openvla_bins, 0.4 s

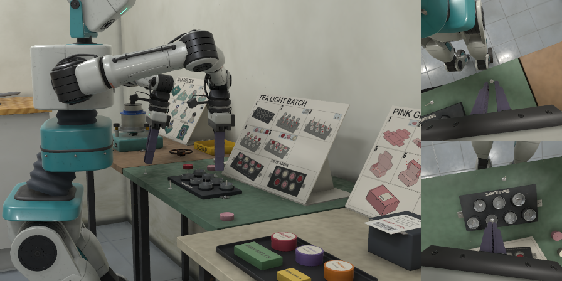R 26 78 1701, 0 98 17, -17 -17 97, 1. L -209 63 1895, -20 97 12, -25 -17 95, 17. Base. Camera 1242, -1 -98 -18

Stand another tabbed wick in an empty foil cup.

130 141 130 128 128 128 0 128 132 129 128 128 128 35 128 128 128
